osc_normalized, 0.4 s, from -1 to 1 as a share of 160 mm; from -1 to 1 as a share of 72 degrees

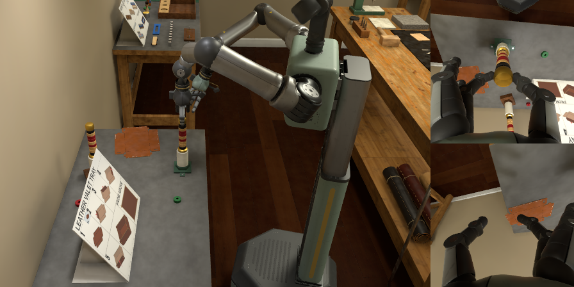R 587 -288 183, 41 4 -91, -9 100 0, 53, tips 0 -36 145, 23 103 129, 0 35 146, -23 101 131. L 548 16 267, 0 1 -100, -25 97 1, 28, tips 0 26 144, 23 -78 145, 0 -20 146, -23 -78 145. Base. Camera 115 1545 1291, 15 -80 -59, -98 -21 4

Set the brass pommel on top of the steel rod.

[0.000, 0.000, 0.000, 0.000, 0.000, 0.000, 0.14, 0.000, 0.000, 0.000, 0.000, 0.000, 0.000, 0.000, 0.000, 0.000, 0.000, 0.000, 0.000, -0.011, 0.001, -0.002, -0.001, 0.007, -0.624, 0.79, 0.000, 0.000, 0.000, 0.000, 0.000, 0.000, 0.000, 0.000, 0.000, 0.000, 0.000, 0.000, 0.000, 0.000, 0.000]
